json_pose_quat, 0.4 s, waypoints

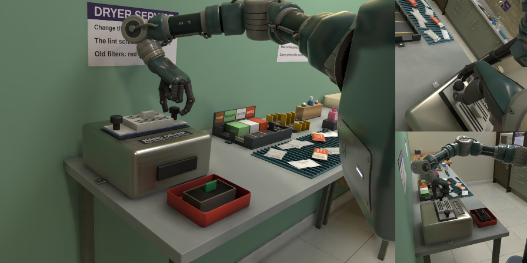R 434 -468 157, -2 -1 -100, -99 16 1, 37, tips 15 21 125, 24 73 126, 6 73 125, -10 40 66, -21 39 59. Base. Camera 215 378 372, 17 -94 -30, -98 -20 8
{"arm": {"position": [0.434, -0.468, 0.157], "rotation": [0.009, 0.647, -0.763, -0.002], "gripper": 0.037, "thumb": [0.015, 0.021, 0.125], "index": [0.024, 0.073, 0.126], "middle": [0.006, 0.073, 0.125], "ring": [-0.010, 0.040, 0.066], "little": [-0.021, 0.039, 0.059]}, "base": [0.000, 0.000, 0.000]}

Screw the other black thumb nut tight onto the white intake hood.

{"arm": {"position": [0.433, -0.470, 0.157], "rotation": [0.007, 0.926, -0.379, -0.002], "thumb": [0.015, 0.020, 0.124], "index": [0.024, 0.073, 0.125], "ring": [-0.010, 0.040, 0.065]}}
